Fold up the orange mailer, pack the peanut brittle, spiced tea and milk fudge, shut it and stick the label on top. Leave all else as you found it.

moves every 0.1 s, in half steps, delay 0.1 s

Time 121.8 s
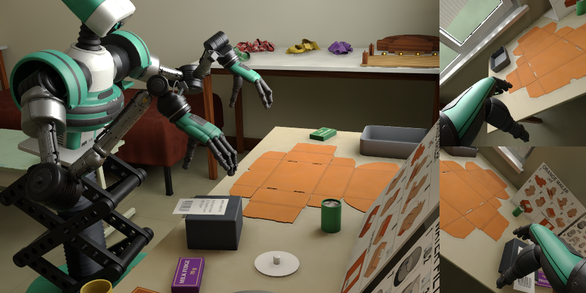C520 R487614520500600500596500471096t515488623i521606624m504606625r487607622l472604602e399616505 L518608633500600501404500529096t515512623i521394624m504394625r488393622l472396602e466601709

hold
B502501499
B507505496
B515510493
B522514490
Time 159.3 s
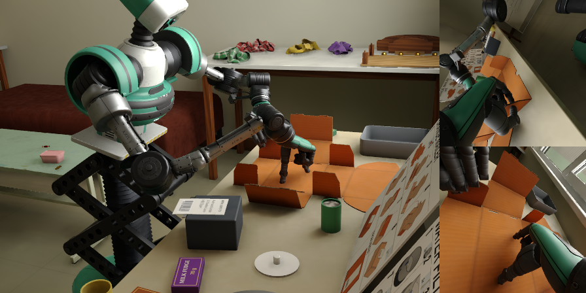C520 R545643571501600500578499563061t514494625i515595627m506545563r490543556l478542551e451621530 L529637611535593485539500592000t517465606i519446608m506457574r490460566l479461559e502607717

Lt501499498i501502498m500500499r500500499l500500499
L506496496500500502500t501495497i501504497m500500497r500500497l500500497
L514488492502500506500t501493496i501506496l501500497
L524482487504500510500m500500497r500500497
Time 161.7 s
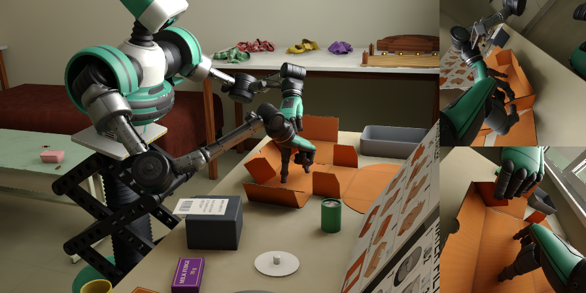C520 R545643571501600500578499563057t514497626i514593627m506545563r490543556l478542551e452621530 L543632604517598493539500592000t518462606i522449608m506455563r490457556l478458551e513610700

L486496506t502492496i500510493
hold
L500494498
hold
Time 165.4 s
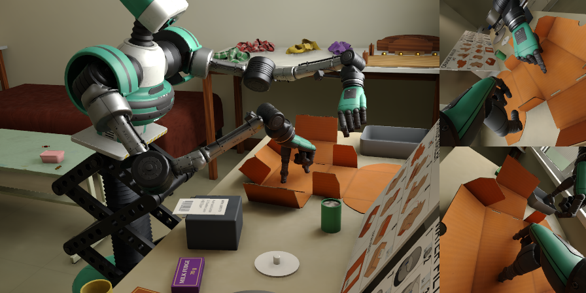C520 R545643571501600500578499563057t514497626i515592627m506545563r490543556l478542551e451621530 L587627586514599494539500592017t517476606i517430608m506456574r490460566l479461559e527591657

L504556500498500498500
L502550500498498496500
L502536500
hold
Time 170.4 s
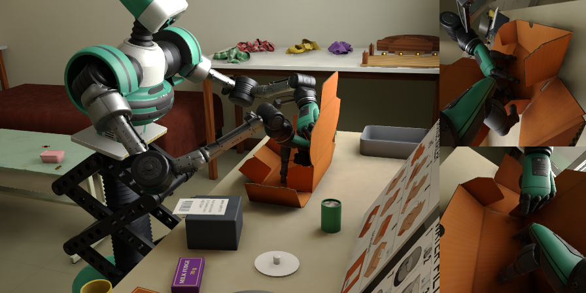C520 R545643571501600500578499563057t514497626i516592627m506545563r490543556l478542551e451621530 L565636594543588479544500590000t518463606i520449608m506455562r490457556l478458551e515612692

L504510498
hold
hold
R498502496t501506501i499498500m500500501r500500501l500500501
R496480498t501500500i499504499m500499505r500499504l501499503
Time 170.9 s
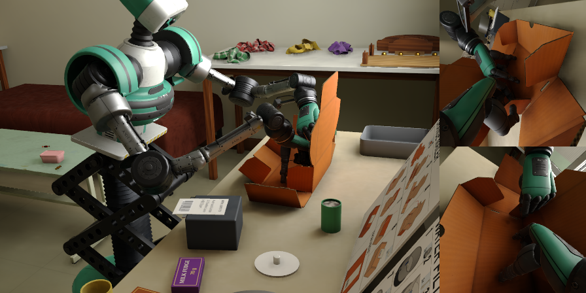C520 R545643571501600500578499563056t514497626i516593627m506545563r490543556l478542551e451621530 L565636594542588480543500590000t518463606i520449608m506455562r490457556l478458551e515612692

R496446500t501491498i500511497m500501507r500497509l501498507
R496416502t500487497i500516496m500499510r500499506l500498505
R494402502t500490497r500499503l500499503
R492402502r500500502l500500502
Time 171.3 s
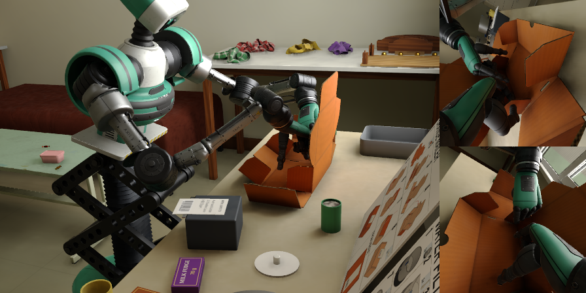C520 R544630571501600500578500563067t515491624i515601625m506544572r490541563l478540557e454618529 L565636594542588480544500590000t518463606i520449607m506455562r490457556l478458551e515612692

R488414500504498498500i500503499
R482432497508494494500
R470458489512492490500r500500502l500500501
R461478481516490485500
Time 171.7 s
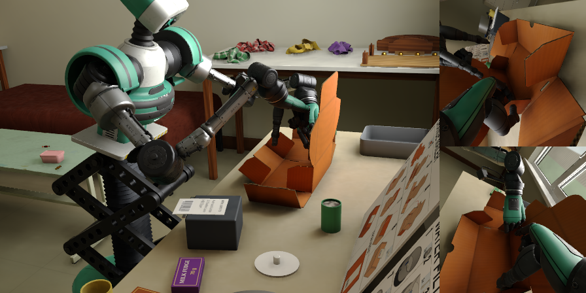C520 R540614571504600503576495565072t515488623i515606624m506543574r490541565l478540558e457613527 L565636594542588480544500590000t518463606i520449607m506455562r490457556l478458551e515612692

R453492478521486483500
R449498478523484481500l501500501
R447498476523484479500
R449498476523484479500
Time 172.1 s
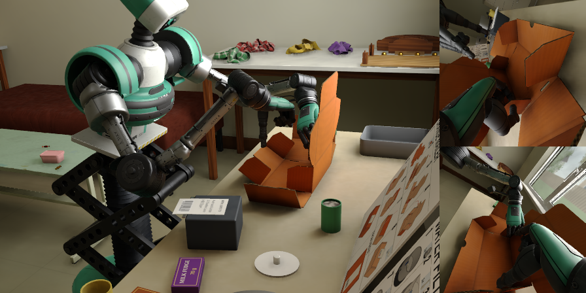C520 R531611567516597519568475569072t515488623i515606624m506543574r490540566l479539559e445619523 L565636594542588480544500590000t518463606i520449607m506455562r490457556l478458551e515612692

R451498476521484479500
R453498478521486479500
R461500483518488485500
R474502487512492492500
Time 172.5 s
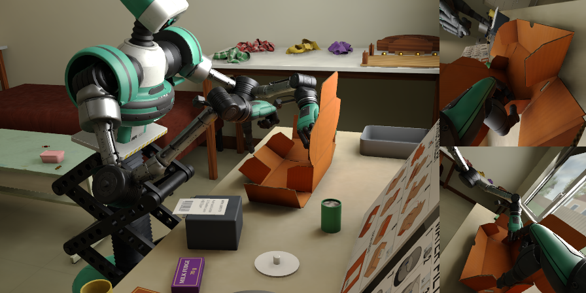C520 R521610563528589536555454570072t515488623i515606624m506543574r490540566l479540560e430626523 L565636594542588480544500590000t518463606i520449607m506455562r490457556l478458551e515612692

R488500492506496496500
R498500498
hold
R502502500
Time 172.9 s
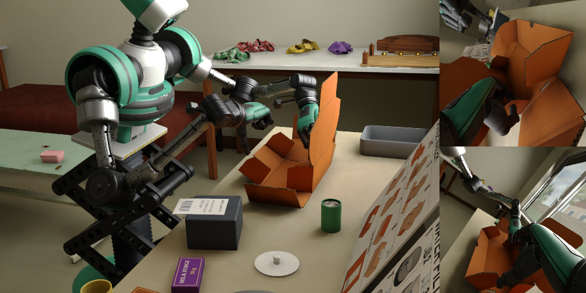C520 R518610562530587540551450570072t515488623i515606624m506543574r490540566l479540560e426628524 L565636594542588480544500590000t518463606i520449607m506455562r490457556l478458551e515612692

hold
hold
R502502500
hold
R502502500
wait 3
Rt505503501i501502499m500500501
Rt533523502i503513494m499499515r500499504l500499501
Rt557554490i506523488m498529545r498509534l499500516
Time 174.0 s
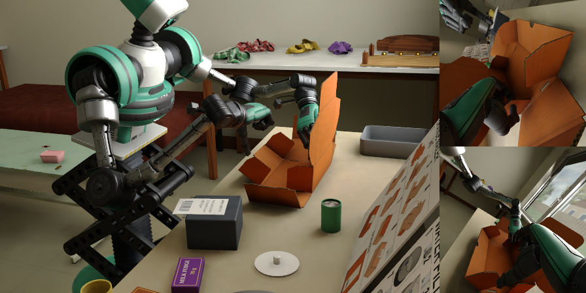C520 R519610562530587540551450570071t516488623i515606624m506543574r490540566l479540560e426628524 L565636594542588480544500590000t518463606i520449607m506455562r490457556l478458551e515612692

Rt554580470i509535476m498581545r493551554l493520539
Rt518590454i508526481m499602516r492594534l481562538
Rt489568460i506514487m500579488r494596498l480577514
Rt479538477i503505494r498559477l486560491
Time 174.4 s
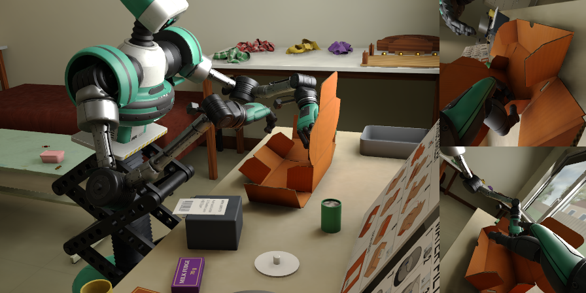C520 R519610562530587540551450570045t580564598i524636606m504613626r484585622l473558599e426628524 L565636594542588480544500590000t518463606i520449607m506455562r490457556l478458551e515612692

Rt484515492m500511491l496526486
Rt491505498i500504496m500507493r500505494l501509493
R500512500m500506494l501506494
R500532500
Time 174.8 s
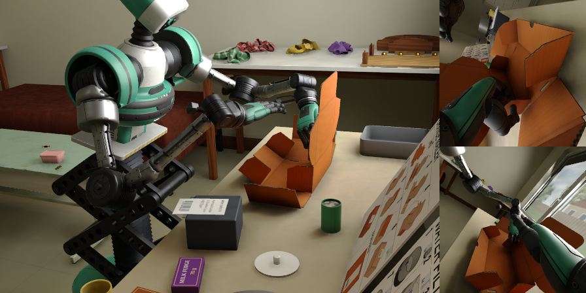C520 R519610562530587540551450570029t557603575i527643598m504651604r482644598l460619589e425628524 L565636594542588480544500590000t518463606i520449607m506455562r490457556l478458551e515612692

R502556500
R502576500
R500588500
R500592500
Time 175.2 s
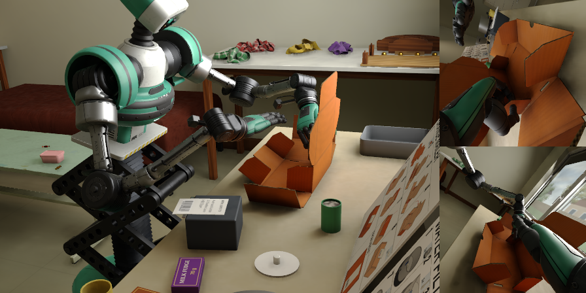C520 R519623562530587540551450570030t555603575i526644597m504654602r482645598l460622586e419632528 L565636594542588480544500590000t518463606i520449607m506455562r490457556l478458551e515612692

R502582500500498500500
R502564498
R502546498500500502500
R504532498
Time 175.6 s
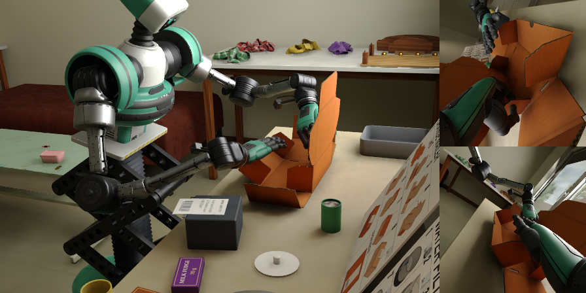C520 R519639562529587541551450570030t555603575i526644597m504654602r482645598l460622586e416634531 L565636594542588480544500590000t518463606i520449607m506455562r490457556l478458551e515612692

R510520496502500502500
R518510493502500502500
R526506491t501500500
R530508489500500504500t501500500
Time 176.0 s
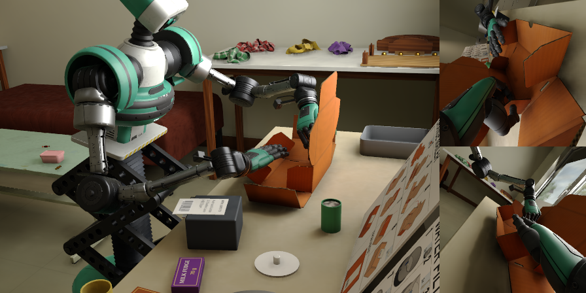C520 R520642561529586542551449569030t556603574i526644597m504654602r482645598l460622586e417634531 L565636594542588480544500590000t518463606i520449607m506455562r490457556l478458551e515612692

R532510487t499501500 L502508498
R532514487t497501501
R532516489t496501501
R530518489t499500502 Lt503491496
